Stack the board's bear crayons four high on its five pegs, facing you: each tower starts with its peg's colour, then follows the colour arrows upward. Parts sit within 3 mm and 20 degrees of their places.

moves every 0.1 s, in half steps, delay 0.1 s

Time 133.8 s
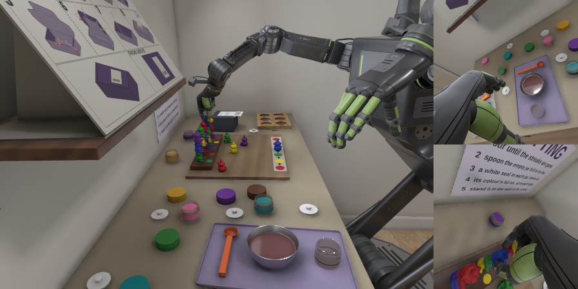C522 R482583527498600502448497585020t515523625i515571626m506544568r490540560l478540554e549515555 L562548370500600500599500517096t515512623i521394624m504394625r487393622l472396602e648537350

Rm500500505r500500502l500500503
R502496501t500503500i500497500r500500502
R502484501m500500502r500500502
R511474506500496500500m500500502r500500502l500500501
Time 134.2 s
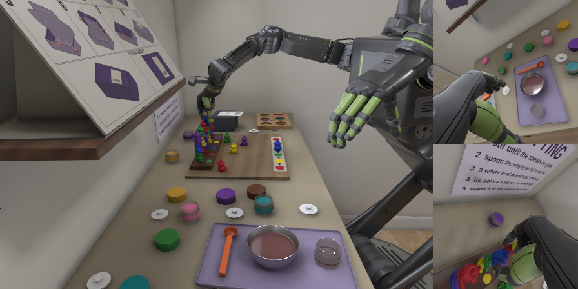C522 R482583527498600502448497585022t515522625i515572626m506544573r490539562l478540558e549515555 L562548370500600500599500517096t515512623i521394624m504394625r487393622l472396602e648537350

R535466519498486499500r500500502
R563478531498476499500e536468576
R584518538496468498500r500501502l501499501e545486594
R587558537496468498500e538532598
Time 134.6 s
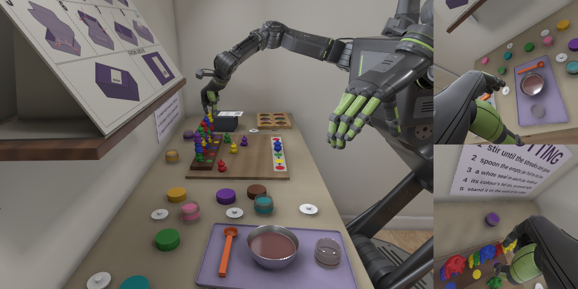C522 R488578530498600502440498580018t515524625i515570626m506544574r490539565l478540559e554510565 L562548370500600500599500517096t515512623i521394624m504394625r487393622l472396602e648536350

R559578525498478499500e520550565
R529576513498490499500e503540524
R510554503499496497500
R504528500
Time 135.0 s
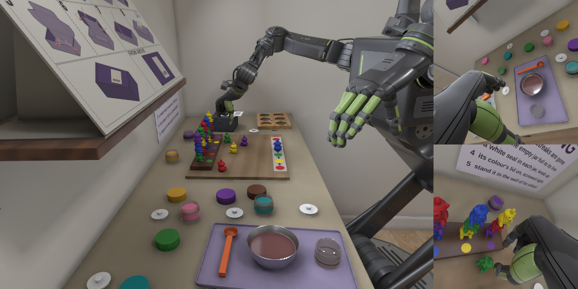C522 R501592536498600500428499569018t515524625i515570626m506544574r490540566l479539559e559517578 L562548370499600500599501517096t515512623i521394624m504394625r487393622l472396602e648537350

R502508501
hold
hold
hold
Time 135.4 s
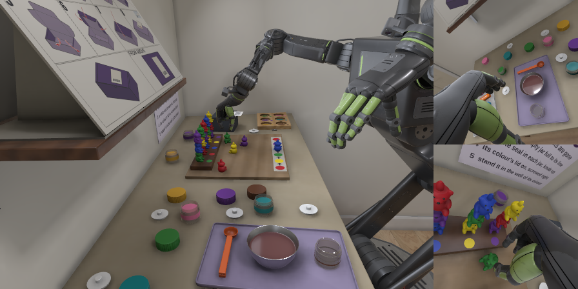C522 R501596535499600500427499569018t515524625i515570626m506544574r490540566l479539559e558519578 L562548370500600500599500517096t515512623i521394624m504394625r487393622l472396602e648537350

hold
hold
R502498501
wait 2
R503512499499498502500
R503528499499494502500e496522503
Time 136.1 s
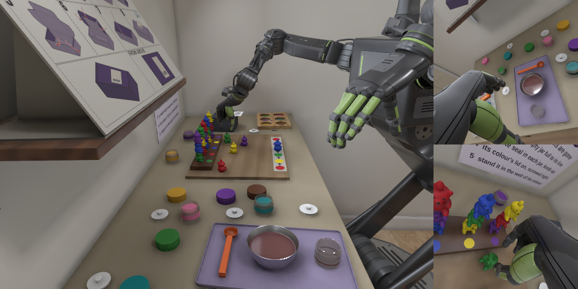C522 R501596535499600500427500569018t515524625i515570626m506544574r490540566l479539559e558519578 L562548370500600500599500517096t515512623i521394624m504394625r487393622l472396602e648538350

R503538499e495534504
R502536501500498500500t500506500i500494500e495532502
R502526501
R501514503t500506500i500493500
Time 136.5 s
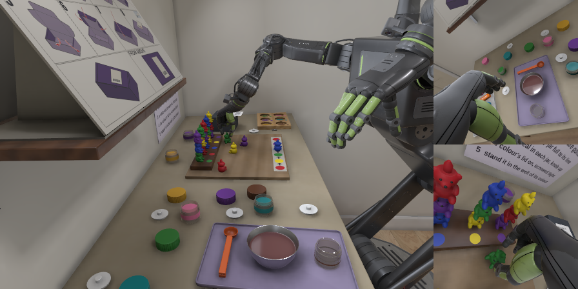C522 R501603535499600500425499567016t515525625i515569626m506544574r490540566l479539559e557524578 L562548370500600500599500517096t515512623i521394624m504394625r487393622l472396602e648537350

R502506501t500505500i500493500
Rt500503499i500495499
Rt501507498i501492497m500500498r500500498l500500498
Ri501491497m500500497r500500497
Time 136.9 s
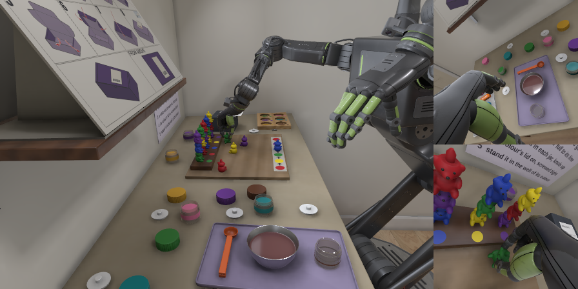C522 R501605535499600500425499567010t515529625i515564627m506544574r490540566l479539559e557526578 L562548370499600500599501517096t515512623i521394624m504394625r487393622l472396602e648537350

R503500504t501510497i502490497l501500497
Rt500510498m500500497r500500497
Rm500500497r500500497l501500498
R502492501t500509498i501491498m500500497l500500498
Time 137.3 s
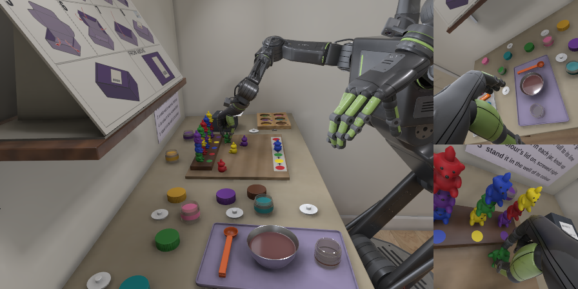C522 R501605535499600500425499567009t515530624i516563626m506544571r490540563l479539557e557526578 L562548370500600500599500517096t515512623i521394624m504394625r487393622l472396602e648537350

R501480503m500500497r500500497l500500498
R499456502500498500500
R496432503499492502500t500508498i501492498m500500497l500501498
R490416506499474502500t500506498i500494498r499501499l500501499
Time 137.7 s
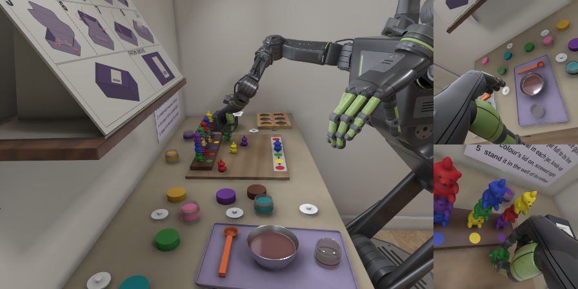C522 R501601535499600500425499566009t515530625i516563626m507544568r491540560l479539554e558524579 L562548370500600500599500517096t515512623i521394624m504394625r487393622l472396602e648537350

R484412509498456499500m500500499r499502500l500501500e536464538
R475410512498442499500t500507498m500500501e544468544
R470412513498434499500i501494499r500501501l500500501e544482544
R467420514496428498500e540492540
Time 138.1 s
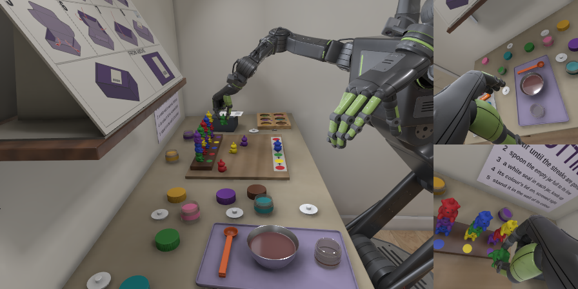C522 R497583536499600499409500542009t515529624i515563626m507544566r490541559l479541554e565517587 L562548370499600500599500517096t515512623i521394624m504394625r487393622l472396602e648537350

R466432516496428498500e531498530
R466456516498428499500e516508517
R467480514498428499500e502512505
R470494513498432499500t500508498i501492498e492518498
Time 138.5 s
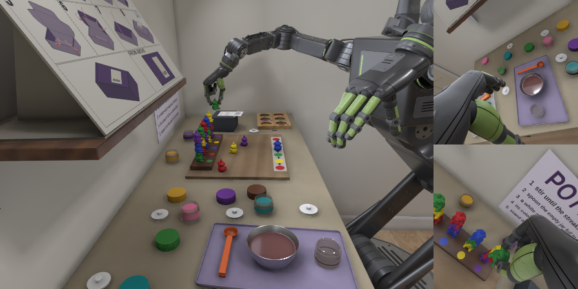C522 R489569540503600497401502484009t515529624i515563626m507544567r490542560l478540554e571517593 L562548370499600500599500517096t515512623i521394624m504394625r487393622l472396602e648537350

R473498513500440500500t500509498r500500499
R482504508500456500500i501491497m500500499l500500499
R491510504499474502500t501510498r500501498
Rt501509498m500500498l500501498
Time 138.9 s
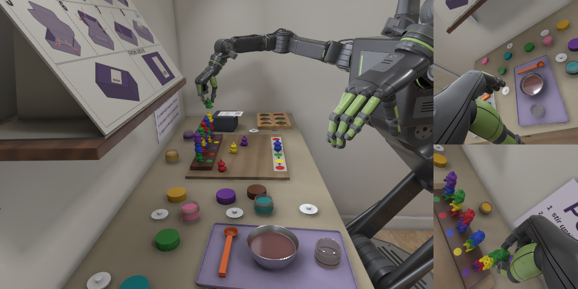C522 R484569542505600498414503449009t515530624i515562626m507544567r490541559l478540554e568521592 L562548370500600500599500517096t515512623i521394624m504394625r487393622l472396602e648537350

Rt501508498i501493498
Rt501506499i501495499m499500500l501500500
Rm500500501r500499501l501499501
Rt500507499m500500502r500499502l501499502
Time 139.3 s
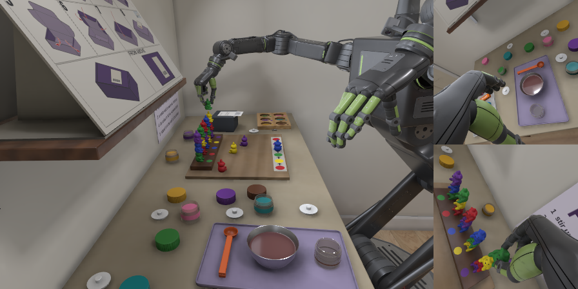C522 R484570542504600498415502447009t515529625i515563626m507544565r490542558l478541552e568521592 L562548370499600500599501517096t515512623i521394624m504394625r487393622l472396602e648537350

Rt500507498
R502500501503500499500
R502502501506498497500
R500504500507498495500
